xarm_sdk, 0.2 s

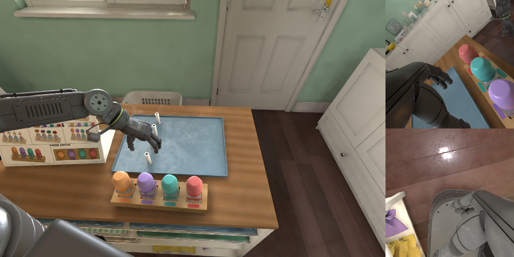R 182 -242 505, 47 68 -56, -40 -40 -83, 81, tips 13 -10 103, 18 89 104, 3 90 105, -11 90 102, -24 88 86. L 398 308 974, 0 0 -100, -34 94 0, 65, tips 13 0 105, 20 -78 105, 5 -78 106, -8 -34 54, -18 -33 48. Base. Head 22 48. Camera 126 31 1468, 62 25 -74, 38 -93 0
right.set_servo_cartesian([181.6, -241.7, 504.8, -124.0, 5.0, -37.8])
right.set_gripper_position(850)
right.move_thumb(12.6, -10.4, 103.3)
right.move_index(17.7, 89.0, 104.3)
right.move_middle(3.3, 89.6, 105.3)
right.move_ring(-10.5, 89.9, 102.2)
right.move_little(-23.7, 87.9, 85.7)
left.set_servo_cartesian([398.1, 307.7, 973.9, 179.8, -0.2, -160.1])
left.set_gripper_position(690)
left.move_thumb(12.6, 0.1, 104.7)
left.move_index(19.7, -77.8, 105.2)
left.move_middle(5.1, -77.9, 105.6)
left.move_ring(-8.1, -34.0, 54.3)
left.move_little(-18.3, -33.4, 48.4)
base.move(0.0, 0.0, 0.0)
head.move(22.1, 48.0)

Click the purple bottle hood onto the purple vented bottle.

right.set_servo_cartesian([181.2, -241.8, 504.8, -123.9, 5.0, -37.8])
right.move_thumb(12.5, -10.3, 103.3)
right.move_index(17.8, 89.0, 104.3)
left.set_servo_cartesian([400.1, 308.1, 976.0, 179.8, 0.0, -160.0])
left.set_gripper_position(692)
left.move_thumb(12.5, 0.0, 104.7)
left.move_index(19.9, -78.7, 105.1)
left.move_middle(5.2, -77.8, 105.7)
left.move_ring(-8.1, -34.3, 55.7)
left.move_little(-18.3, -33.4, 49.4)
base.move(0.0, 0.1, 0.0)
head.move(22.2, 48.0)
